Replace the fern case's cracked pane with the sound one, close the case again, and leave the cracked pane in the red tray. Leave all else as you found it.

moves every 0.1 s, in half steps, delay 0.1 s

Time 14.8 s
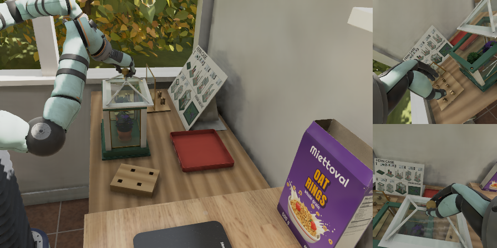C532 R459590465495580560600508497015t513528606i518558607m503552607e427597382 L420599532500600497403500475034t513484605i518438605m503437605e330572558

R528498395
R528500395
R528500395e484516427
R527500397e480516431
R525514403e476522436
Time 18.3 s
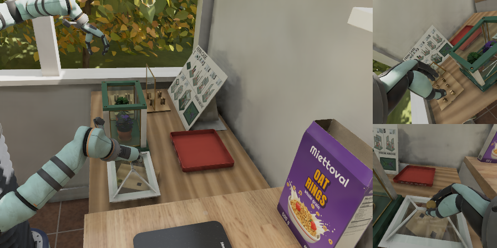C532 R468647428492578562599511500015t513528606i518558607m503552607e400636350 L420599532500600497403500475034t513484605i518438605m503437605e330572558

Rt499502499i499492499m501493498
Rt500501499i500497499m500498499
R498496496t500499500i500501500m500501500
R498494496i500503500m500503500
Rt500501500i500503500m500503500
R498492496t500499500i500503500m500503500
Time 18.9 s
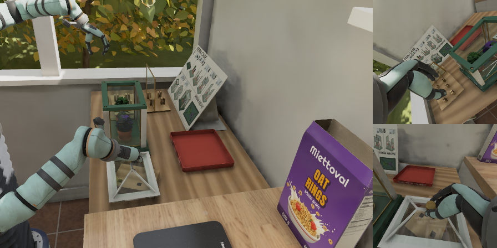C532 R468646428492578562599511499019t513525606i518559607m503554607e400635350 L419599532500600497403500475034t513484605i518438605m503437605e330572558

R499482492t500494499i500504499m500505499
R501470486t500490498i500507499m501509498e505492496
R502458478t500487498i500510498m501512497
R501452473t500486499i500513499m501514499
R500458477t500484500i499515500m500515500
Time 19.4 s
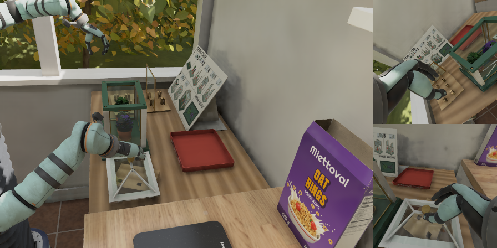C532 R469639424492578562599511499039t513515605i518568606m503565605e401633348 L419599532500600497403500475034t513484605i518438605m503437605e330572558

R501470483t500485500i499513500m500514500
R500482490i500507500
Ri500501500
Ri500499500
hold
hold
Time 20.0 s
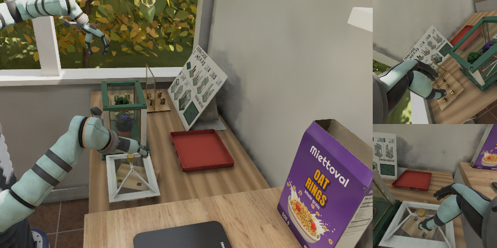C532 R469634421492578562599511499070t513498604i518581606m503581605e403630345 L419599532500600497403500475034t513484605i518438605m503437605e330572558

Rt500499500i499501500m500495500
Rt500497500i498504500m500478494
Rt500494500i496507499m501460475
Rt500493499i496507498m502462462
Rm502477467
Rt500497499
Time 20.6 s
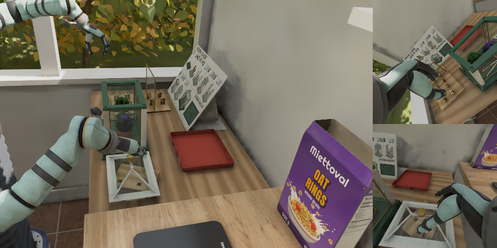C532 R469634421492578562599511499060t513491604i514588604m505540577e403630345 L419599532500600497403500475034t513484605i518438605m503437605e330572558

Rm500498494
Rm500500495
R497494500t500506501i500497501
R488482509502498497500t500512501i500492501
R478468516504494495500t500516501i500489501
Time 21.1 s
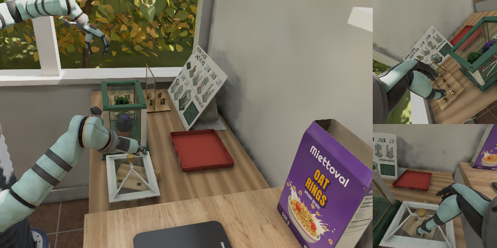C532 R469634422492578562599511500058t513492604i513588604m505537563e403630345 L420599532500600497403500475034t513484605i518438605m503437605e330572558

R468452525506490492500t500513500i500488500
R457438535509488489500t500511500i500487500
R450432542507488488500i500494500
R447432545508486486500i500494500
R451438550510486487500t500505500e517498531
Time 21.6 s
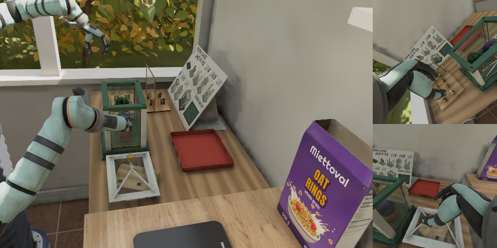C532 R458619431493575566600500510032t513510604i513571605m505537562e405628346 L419599532500600497403500475034t513484605i518438605m503437605e330572558

R452450559509486489500t500511499i500491500m500500498
R456466567506488492500t500501500i500497500m500499500
R459478572506492492500t500497500i499500500m500500501
R464492573505494494500i500503500m500500501
R468502574504494495500t500497500
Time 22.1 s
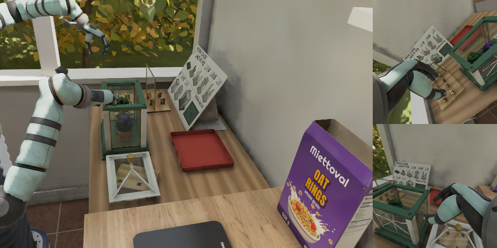C532 R447609450493571570598490519026t513513604i513566605m505536562e410628357 L420599532500600497403500475034t513484605i518438605m503437605e330572558

R471506574504494495500
R472510572504494495500
R474510573504496495500
R474508569504496495500
R480506552
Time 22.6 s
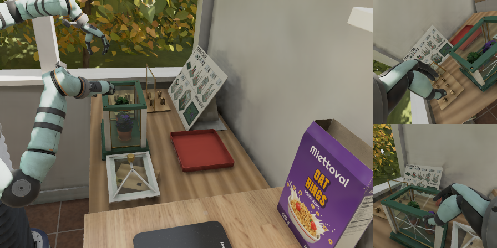C532 R439612471493570571596485524028t513511604i513568605m505537562e410631374 L419599533500600497403500475034t513484605i518438605m503437605e330572558

R486504535504498498500
R492500517
hold
R498496496500500500500
hold
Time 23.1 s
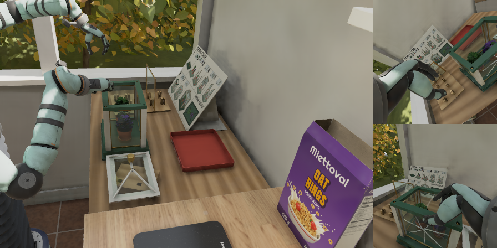C532 R437613478493569572595484525028t513511604i513568605m505537562e409632381 L419599533501600497403500475034t513484605i518438605m503437605e330572558

hold
hold
hold
R498498496
hold
R500498497
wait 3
R498508509t500506500i500495500
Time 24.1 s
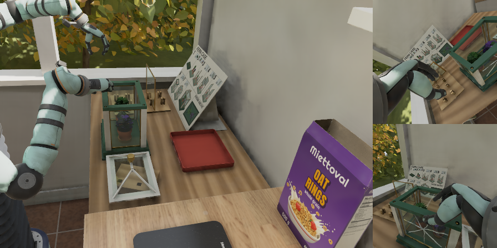C532 R437614478493569572595484525028t513511604i513568605m505537562e409632380 L419599533501600497403500475034t513484605i518438605m503437605e330572558

R497518520
R498524526
R499526527t500504500i500495500
R496522525t500504500i500495500
R495516519
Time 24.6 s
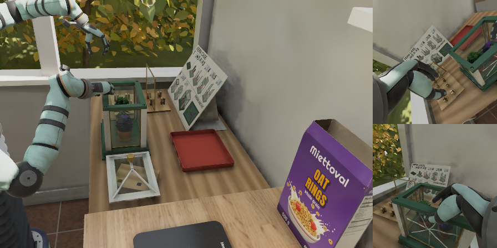C532 R437620485492569572595484525019t513517604i513562605m505537562e407634384 L419599533500600497403500475034t513484605i518438605m503437605e330572558

R497508510t500504500i500496500
Rt500504500i500496500
Rt500504500i500496500
Rt500504500i500495500
Rt500499500i500495500
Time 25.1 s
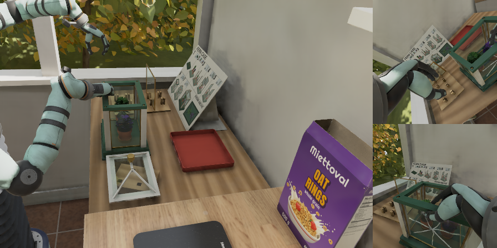C532 R437622487493569572595484525012t513522605i513556605m505537562e406634386 L419599533501600497403500475034t513484605i518438605m503437605e330572558

Rt500499500i500495500
Rt500502500i500499500
Rt501514496i502489496m500500499
R498494496t502525491i503479490m500500497
R498480496t503531486i505472485
R498464499t502529487m500500497
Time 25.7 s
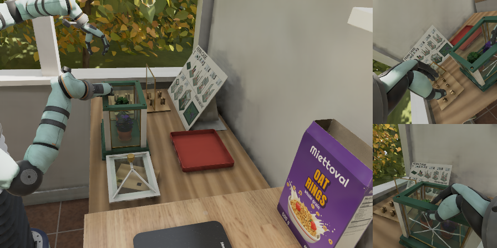C532 R437622487493569572595484525008t514524604i516552605m505537561e406634386 L419599533500600497403500475034t513484605i518438605m503437605e330572558

R498454499i496474486m500500497
R498450496t504529487
R499444492t506528488i504473486m500500497
R501448483500502497500 L499498494
R507464455500508497500 L505502481
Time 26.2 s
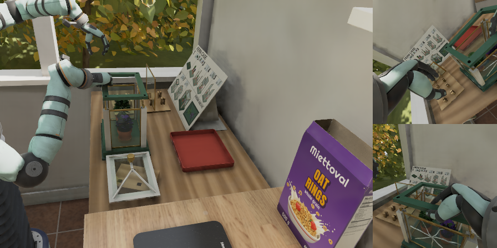C532 R437610486492569572595484525006t513525604i514552605m505537557e410629389 L419599533500600497403500475034t513484605i518438605m503437605e330572558

R516480427500512500500t503528488m500500498 L510508465
R520492412500512500500 L516514447
R520496406500514500500 L522520436
R520498406500514500500t499528488m500501498 L524522430
R520500409500514500500 L524524430
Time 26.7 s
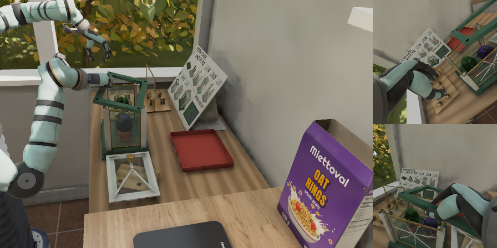C532 R441606468500569572598484515007t517525604i513552605m505537554e410631379 L423603522500600497403500475034t513484605i518438605m503437605e338574556

R520500409500514500500 L523522432
R520498409498514499500 L523522432
R520498409498514499500 L524524430
R520498409500514500500t498528488 L524524430
R519498411500514500500 L521522433
